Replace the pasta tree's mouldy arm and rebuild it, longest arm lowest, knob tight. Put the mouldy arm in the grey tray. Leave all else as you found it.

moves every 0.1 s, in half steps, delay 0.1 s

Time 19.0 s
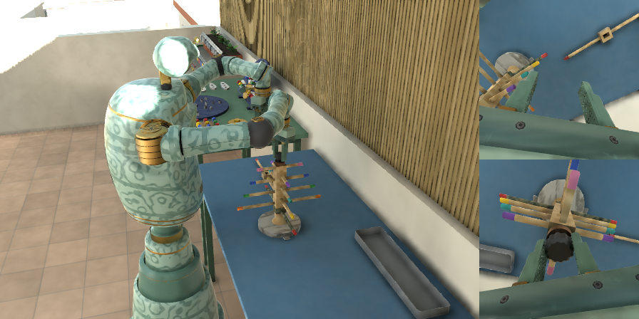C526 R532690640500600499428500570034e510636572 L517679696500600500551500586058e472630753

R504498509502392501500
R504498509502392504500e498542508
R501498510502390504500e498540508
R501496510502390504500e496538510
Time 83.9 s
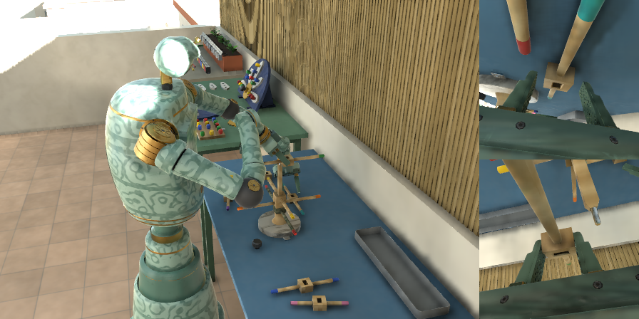C526 R538688624562577517475499597039e500679550 L549757690516577438597499525060e481674739

R523584428 L477424465
R523582428 L474424435
R523582428499502502500 L470428423
R523582428501502503500 L469434417
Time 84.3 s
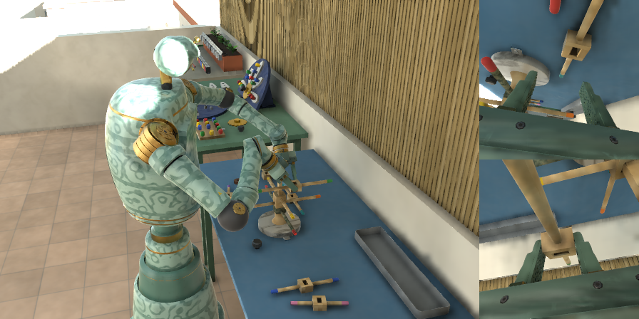C526 R544706608563576516475500597039e489686533 L544741685516577438597499525060e477664747

R523584428 L467440412e516468501
R524582426 L466448406
R525582429 L464456403
R525582429 L465466404
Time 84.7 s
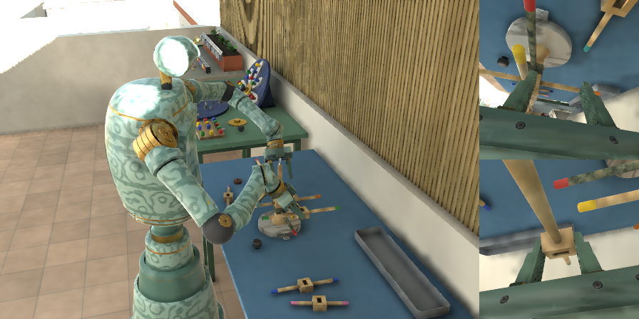C526 R549724592562577516476500597039e479688521 L536728666516577438597499524060e479658747

R525582429e474494470 L470482411
R524582430 L481502425
R523584432 L494526440
R519580446 L504540455
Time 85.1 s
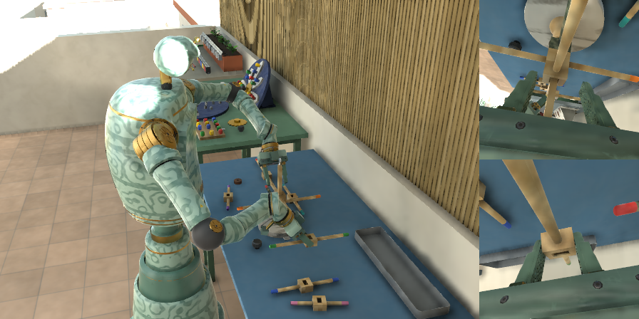C526 R555742576562576516475500597039e473687515 L530724647516577438597500524060e487659741

R510566469 L507538466
R503546488 L505528477
R500520500 L502514489
R499504502
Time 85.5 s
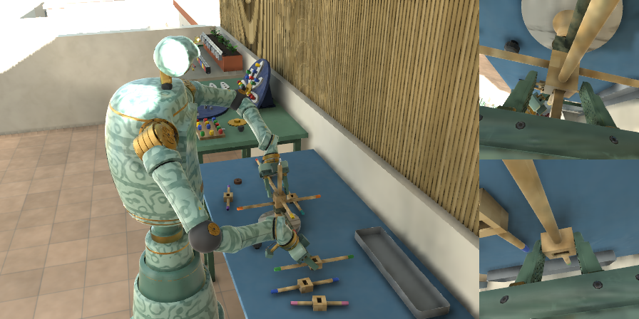C526 R558757568563576516475500597039e471690516 L531732639515576437597500524060e492664734

hold
L497500501500500500460
L498500499500500500460
L500498500500500500460
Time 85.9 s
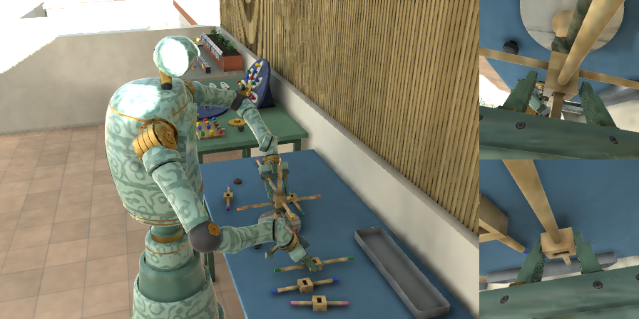C526 R558757568563576516476500597039e471690516 L531732639515576437597500524059e492665734

L496498500500500500490
L497498501500500500490
L497498501500500500490
hold
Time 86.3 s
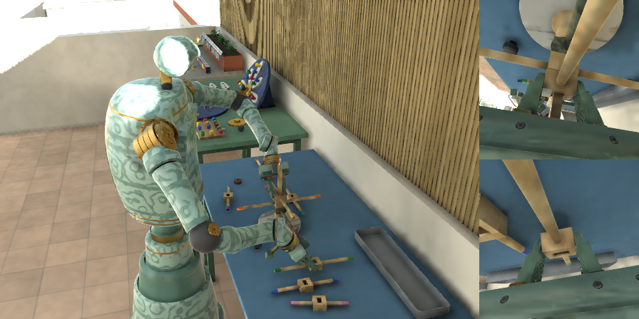C526 R558757568562576516476500597039e471690516 L531732639516576437597500524040e492665734

hold
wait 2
R498510499 L498470499
R497522501 L498440499
R497526501 L498414499
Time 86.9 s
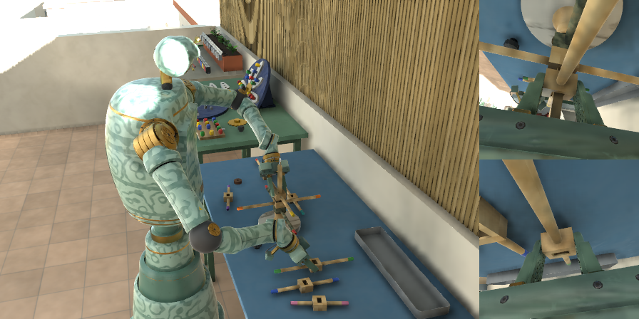C526 R558759568562577516476500597039e471691517 L531728639516576437597500524040e492664734

R498522499500500500521 L498402499
R497512498 L499394497
L499394497
R500500500 L499392497e505440508
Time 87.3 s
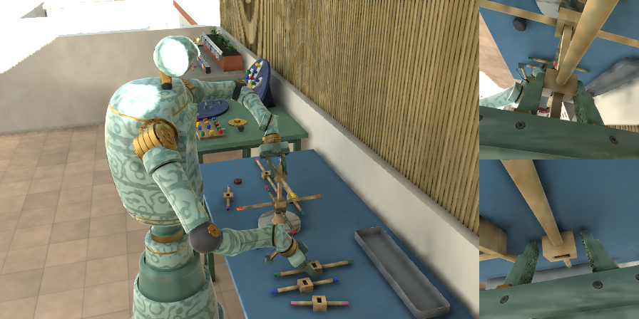C526 R557763568562576516475500597060e470692519 L531707639516577438597500524040e492654738

L498398499
L497410501
R497496498 L496426507
R482478496 L485468524500502500500
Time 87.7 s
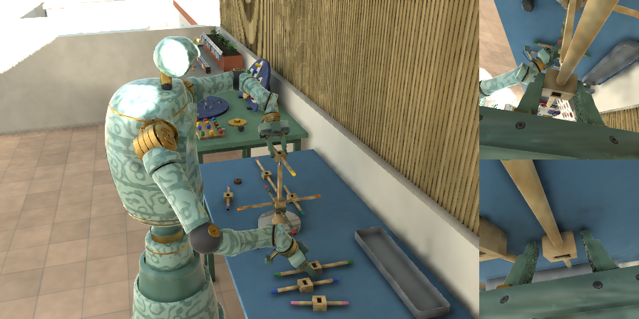C526 R557763568562577516475500597060e470693518 L530687639516577438597500524040e492642739

R466458493 L472506542500506500500
R456442499e476476459 L458536556500508500500
R454436509e480476464 L453556565500508500500
R460440539 L453570565500510500500
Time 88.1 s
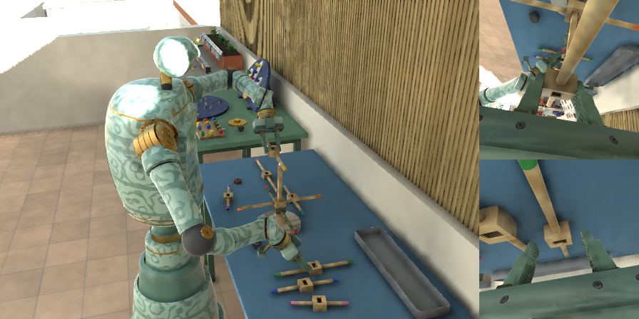C526 R550753567563576516475500597060e466690512 L524689649513577437598499520040e484642746

R465446568 L455576562500510500500
R469450584 L460580558502510501500
R470454592 L462586554502510501500
R468460593 L466588547500508500500
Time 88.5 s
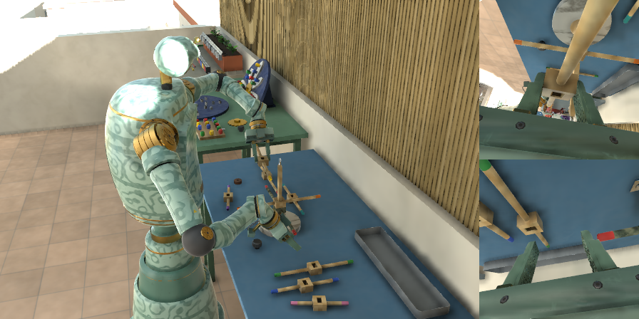C526 R542742582562577516476500597060e466691513 L515706662508577436599500513040e470648754

R467464595e522532560 L467590543500508500500
R467468595e522532567 L469592542502510501500
R467472595501500498500e517534576 L470592541502510501500
R466478597e512534583 L470592541500508500500
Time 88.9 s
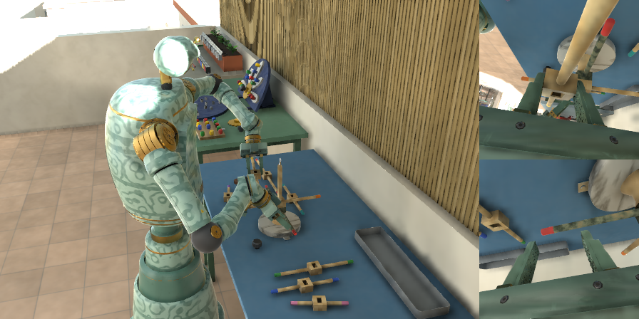C526 R535735603562577516476500597060e471698527 L508727671504576436600500506040e464652756

R466480597 L469592539501508498500
R465480598 L473592537501508498500
R466482597 L475590534500508500500
R476490584e505512580 L484574523
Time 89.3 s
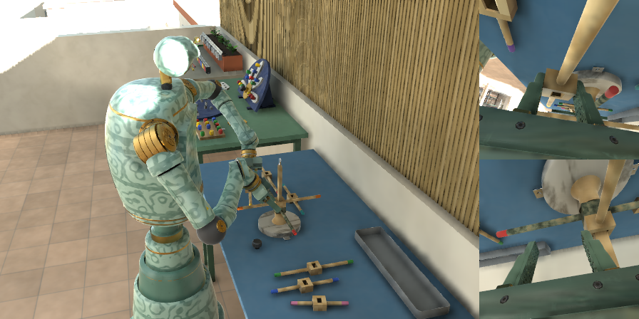C526 R528730625562577516476499597060e472705546 L502747680500576435600500500040e463658755

R488502570 L492552509501502498500e515522488
R508520547 L497528501e511510493
R525534525
R530538512
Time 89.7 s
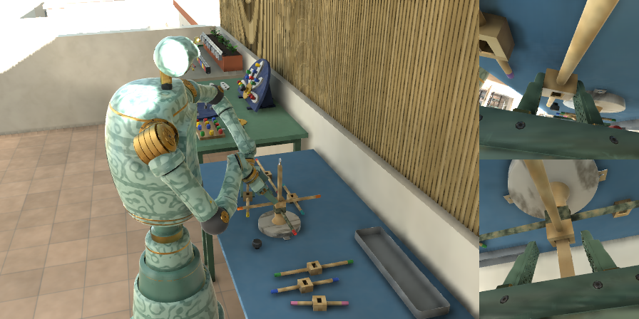C526 R528733638562577515476500597060e474707561 L501757682499576436600500499040e464664753

R526534507500498500500
R516520501 L499498502
hold
hold
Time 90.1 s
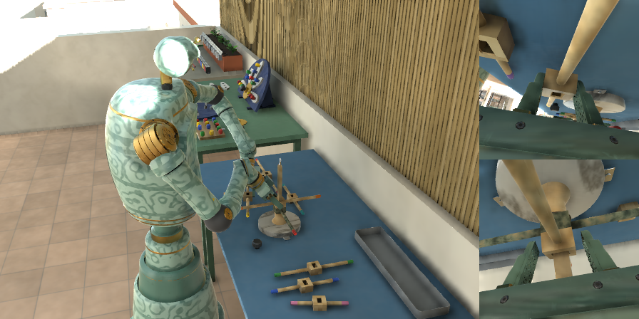C526 R532739639562577516476500597060e477705562 L501757682499577436600500499040e464664753

hold
R500500500500500500460
R500500500500500500460
R500498500500500500460
R499498497500500500490
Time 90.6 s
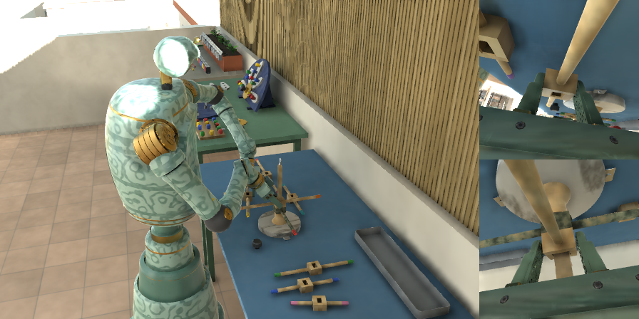C526 R532739639562577516475500597039e477705562 L501757682499577436600500499040e464664753

R498498499501500498490
R498500499500500500490
hold
hold
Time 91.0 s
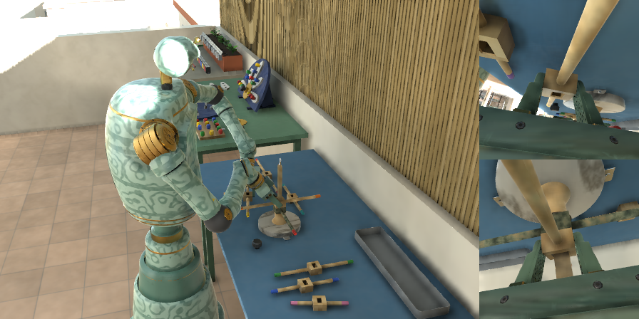C526 R532739639562577516475500597039e477705561 L501757682499577436600500499040e464664753

hold
hold
R500470500 L500512500
R500440500e506494509 L500524500
R500416500e509492515 L499526497
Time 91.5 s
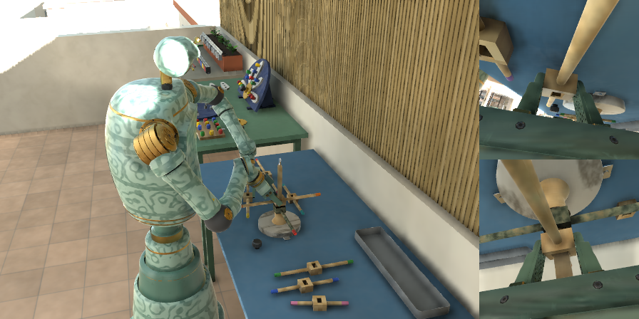C526 R532735639562577516475500597039e477705562 L501759682499576436600500498040e465664753

R500408500e514490520 L498524499
R500438500e529478506 L500516500
R500478500499500497500e547462484 L498504499
R501496498e555452475
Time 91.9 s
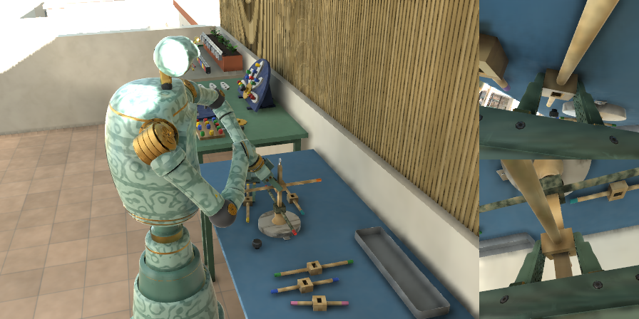C526 R532720639562577516475500597039e481702564 L501763682499576436600500499040e466668751

R501500498e556448478
Re555442482
R501500498e552436488
R500480496e545440492 L500500500500500500521
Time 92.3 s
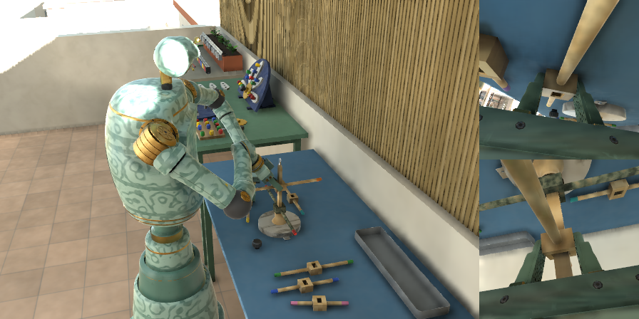C526 R532720639563576516475500597039e492691559 L501763682499577436600500499040e466668751

R500438496e534452502
R502406497e526460511
R504392498e525460517
R504392498e530444516 L498498499
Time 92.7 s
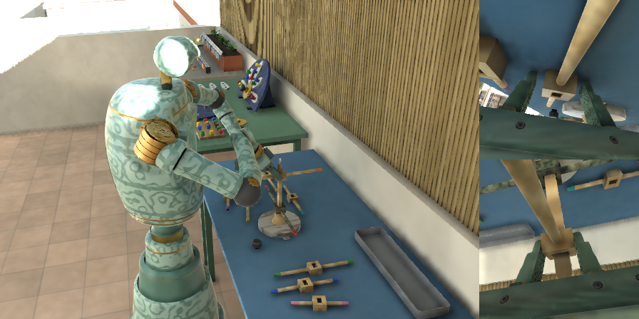C526 R532706639562577517475499597039e500680559 L501763682499576436600500499061e466668751

R504396498498502499500e531434514
R500408493e525438509 L500488507
R490440487 L500466526
R482476472 L504448551
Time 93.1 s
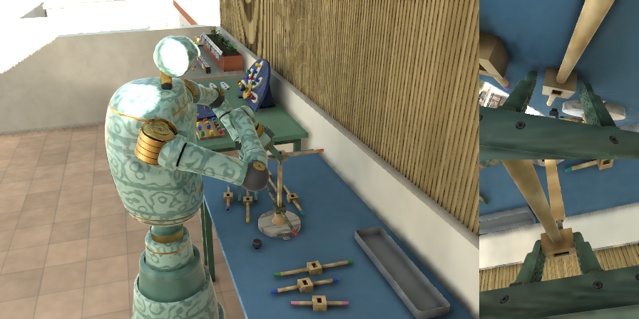C526 R532686638562577516476500597039e506668562 L501761683499577436600500499061e465667751

R471516452 L509444576500496500500
R464546436 L518456593500492500500
R467562428 L528476604500490500500
R478572425 L535490608500488500500
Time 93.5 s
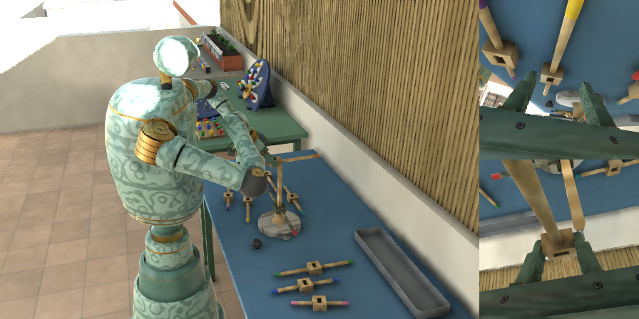C526 R526691627563576516476500597039e505668553 L504751701502577436600499503061e458658757

R489576430e443566418 L535496608500486500500
R500582432e436558416 L533496610500484500500
R512582435500500500500e443532421 L533496607500486500500
R522582438 L535496608500486500500
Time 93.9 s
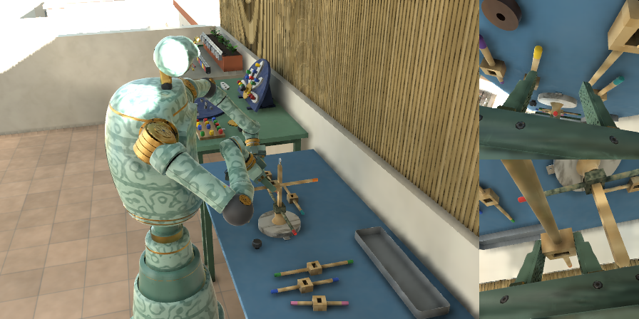C526 R524708612563576516476500597039e494681535 L512750724509577436599500513061e456657758

R527584441502500501500 L536496606500486500500
R526582443 L530498596500488500500
R526582443 L519500575502490501500
R528582442e471494463 L511500547502492501500
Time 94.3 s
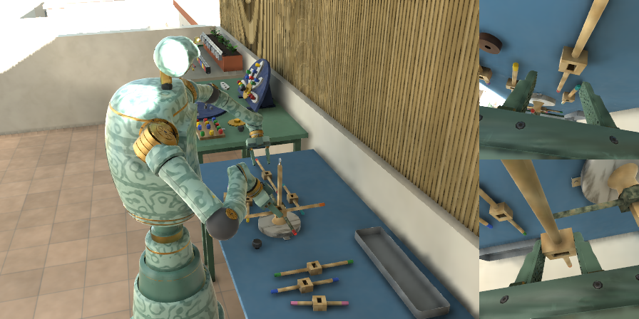C526 R530726599563576516475500597039e483683520 L519750746514576437598500522061e459663755

R528584442 L506500520
R527584444
R525584447
R519578458499502502500
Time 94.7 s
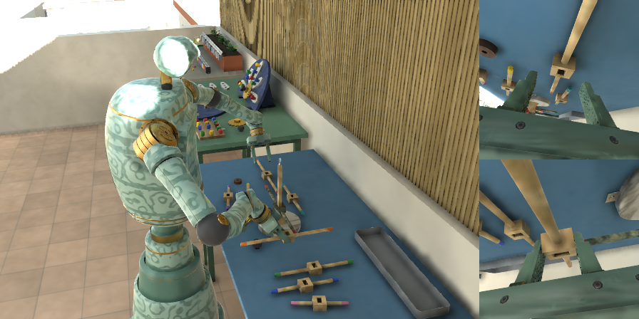C526 R537745587563576516475500597039e477683514 L521750750516577438597500525061e461666753

R510564476
R502542492e499510509
R501518498
hold
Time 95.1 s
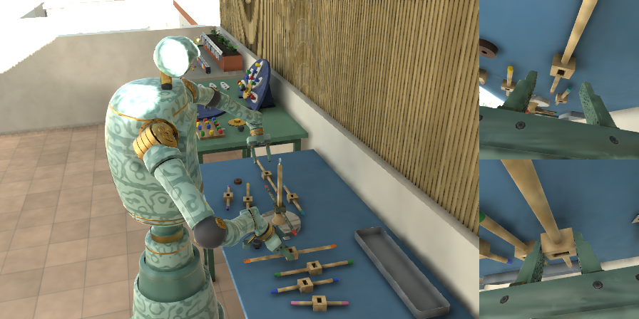C526 R539757582562577515476500597039e475686515 L521750751516577438597500525061e461666753

hold
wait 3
R502498501
hold
hold
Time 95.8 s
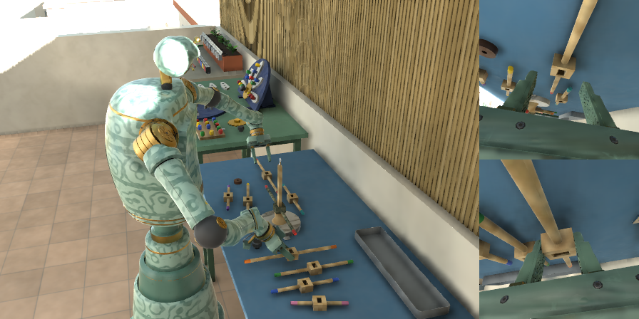C526 R539757582562577515476500597039e475686515 L521750750516577438597500525061e461666753

hold
R498510499
R498522499502500501500
R497528501
R497524501499500502521
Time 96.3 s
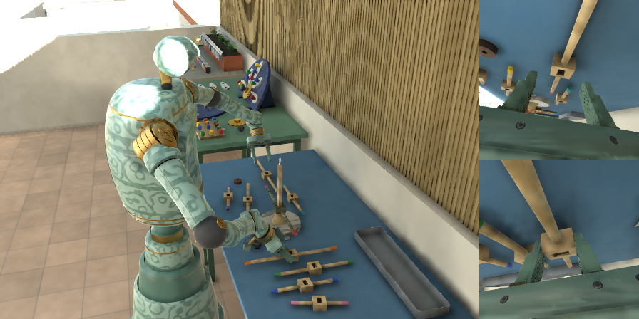C526 R539760582562577516476500597039e475686516 L521750750516577438597500525061e461666753

R498514499
hold
hold
hold
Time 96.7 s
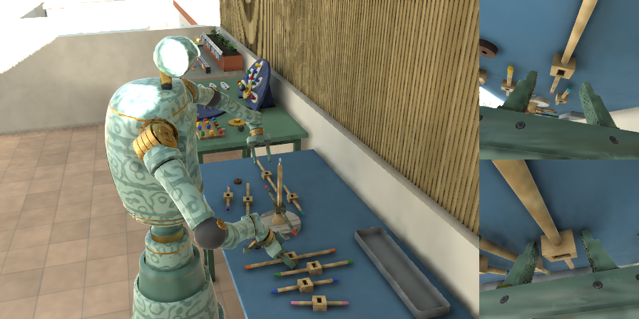C526 R539763582562577515476500597060e474688517 L521750750516577438597500525061e461666753

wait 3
R496494500
R482474496
R465454492
R456442503501500498500e487482471
R457442525502500497500
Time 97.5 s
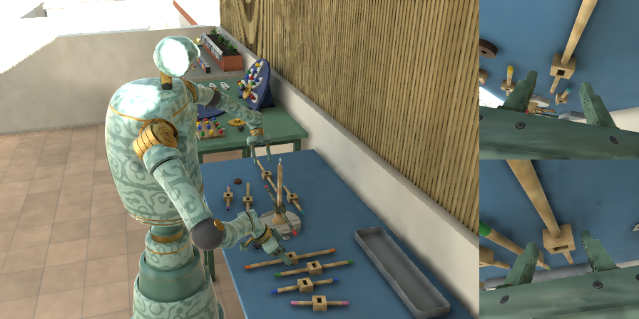C526 R535758581562577515476500597060e472686513 L521750750516577438597500525061e461666753

R465450561501500494500
R475458590501498491500
R478462604502500489500e519546568
R480462605502500489500e520544578
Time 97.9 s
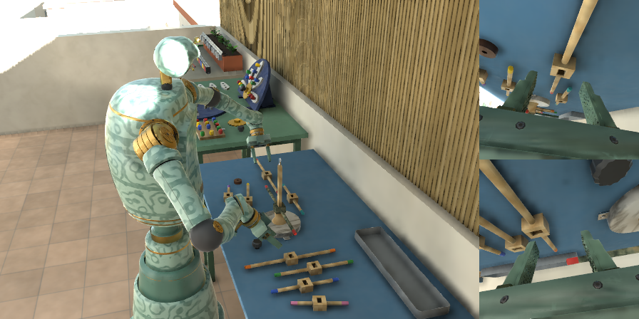C526 R527747593565575517475500597060e473689517 L521750750516577438597500525061e461666753

R479462607502500489500e515546587
R480462605504500490500e508544590
R480464605505500489500e503540594
R480464601503500488500e501532594
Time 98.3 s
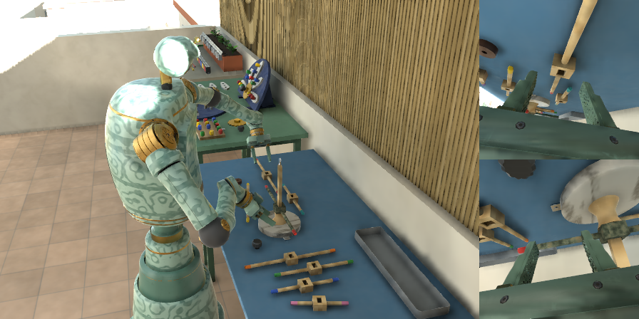C526 R523739616570569518476500597060e476699535 L521750750516577438597500525061e461666753

R482470583501500491500e498522579
R488478558501498494500
R494488529
hold
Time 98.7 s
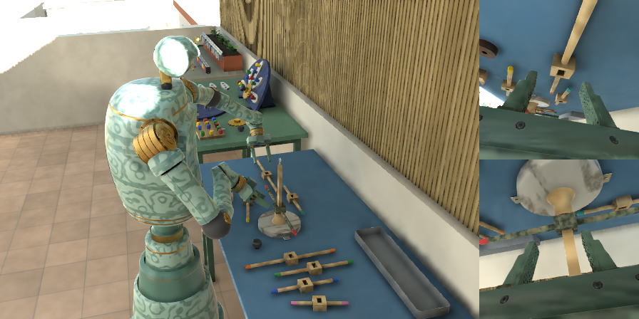C526 R520733634574564518476500597060e476704552 L521750751516577438597500525061e461666753

hold
hold
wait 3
R498500499
hold
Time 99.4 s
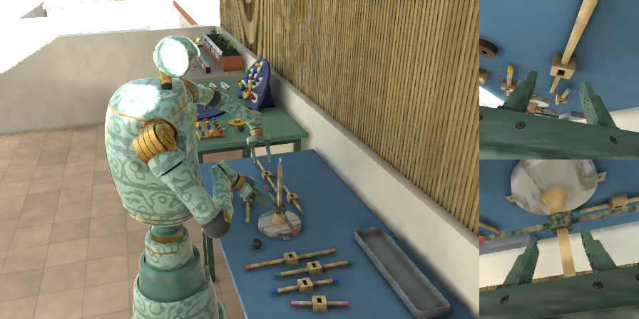C526 R519733635574564519475500597060e476704553 L521750751516577438597500525061e461666753

hold
R500500500
hold
R508508502 L503508495
R522520506 L512526484e507530485
R534530509 L514540473e509544477
R540534511 L513546468e507542476
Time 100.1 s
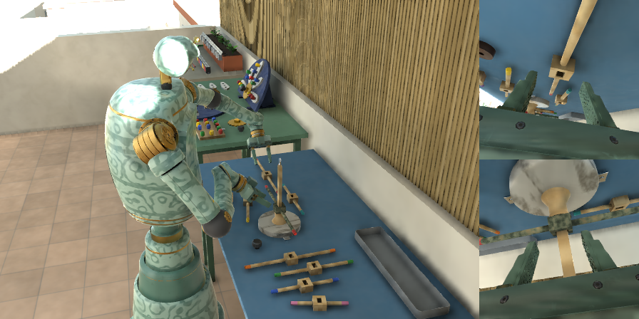C526 R522735636574564519475500597060e477704553 L522752749516577438597500524061e462669752

R538530511 L510540469e506538478
R531530510 L506536471e505534480
R522520506 L505524480e502522485
R510508504 L502512489e501510494
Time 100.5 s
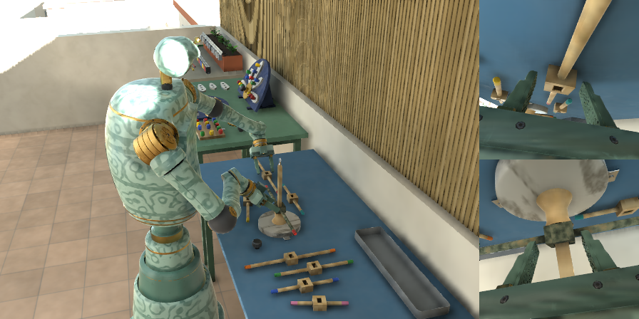C526 R530742638574564519475500597060e481702556 L524761742516577438597500524061e464678747

hold
hold
R498498499500500500487 L499498502500500500487
hold
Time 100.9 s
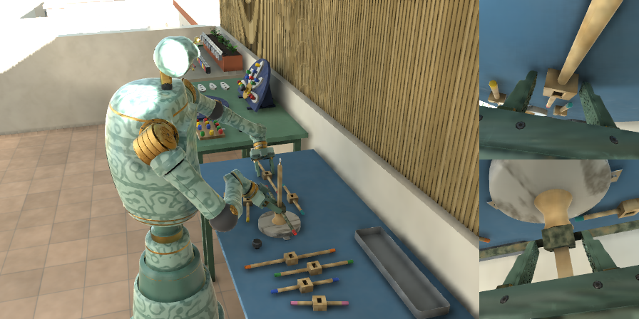C526 R531743639574564519475500597060e482701557 L525763741516577438597500525061e464679746

hold
hold
R498500499500500500460 L499498497500500500460
R500500500500500500460 L499498497500500500460
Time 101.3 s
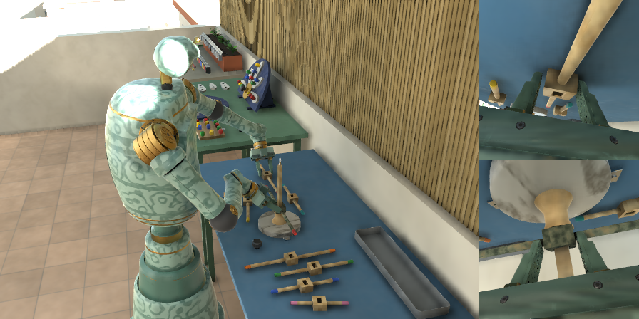C526 R531743639574564519475500597047e481701557 L525763741516577438597500525048e464679746

R501500498500502500490 L500500500500500500490
R501500498500502500490 L499500502500500500490
R501500498500500500490 L500498500500500500490
hold
